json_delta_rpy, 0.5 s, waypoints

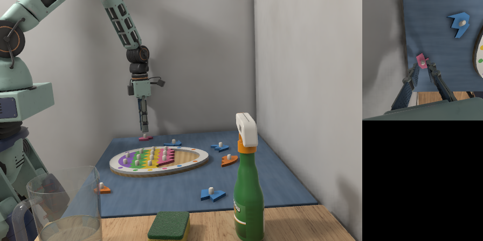R 386 315 56, 0 -1 -100, 27 -96 1, 25. Base. Camera 542 -1088 373, -1 98 -21, 100 -1 -6

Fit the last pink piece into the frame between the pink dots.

{"arm": {"position": {"x": 1.2, "y": -0.9, "z": -22.3}, "rotation": {"roll": 0.6, "pitch": 0.1, "yaw": -0.2}}, "base": {"forward": -0.1, "left": -0.2, "turn_left": 0.0}}
